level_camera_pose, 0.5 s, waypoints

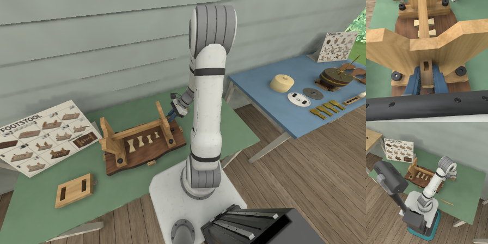R -87 591 451, -65 70 -28, -40 0 92, 20. Base. Camera 777, 0 81 59, 100 0 0
R478648363435570472460500592020 B500500500

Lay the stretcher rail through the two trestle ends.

R478648363434570472460499592038
